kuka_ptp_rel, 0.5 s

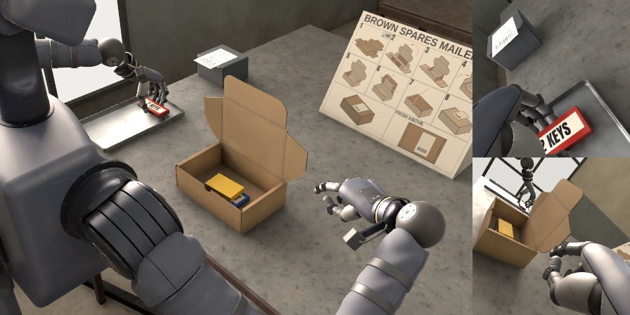R joints 17 46 7 102 102 -86 -53, 477 -287 848, 15 40 -90, 30 85 43, 0, tips 33 78 95, 29 110 122, 5 40 64, -10 37 59, -22 38 55. L joints 52 73 -63 99 60 -50 31, 557 414 743, -1 0 -100, -100 0 1, 35, tips 16 -22 124, 21 -72 125, 4 -71 125, -13 -71 122, -28 -69 109. Torso joints 546. Base. Camera -195 -682 1565, 56 56 -61, 72 -70 1

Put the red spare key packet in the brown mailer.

L: PTP_REL {A1 5.25, A2 1.34, A3 3.91, A4 7.72, A5 2.23, A6 -10.77, A7 2.89}
L: GRIP(20.2)
